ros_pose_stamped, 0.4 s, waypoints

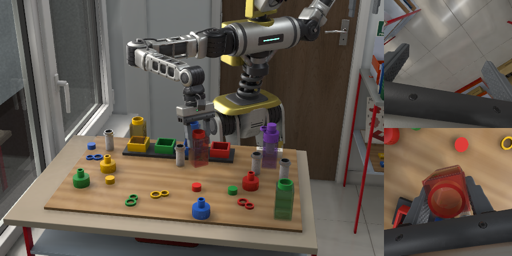R 384 -468 142, 23 -1 -97, -3 -100 0, 50. L 277 293 455, 0 0 -100, 0 100 0, 110. Base. Camera 1627 -1169 847, -80 43 -42, 48 88 0
right_pose: {position: {x: 0.3840, y: -0.4680, z: 0.1416}, orientation: {x: 0.993, y: -0.012, z: 0.114, w: 0.004}}
right_gripper: {position: 0.0498}
left_pose: {position: {x: 0.2769, y: 0.2935, z: 0.4547}, orientation: {x: 0.000, y: -1.000, z: 0.000, w: 0.000}}
left_gripper: {position: 0.1100}
base: {forward: 0.0000, left: 0.0000, turn_left: 0.000}

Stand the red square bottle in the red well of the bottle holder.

right_pose: {position: {x: 0.3264, y: -0.3773, z: 0.1505}, orientation: {x: 0.953, y: 0.281, z: 0.108, w: -0.034}}
right_gripper: {position: 0.0459}
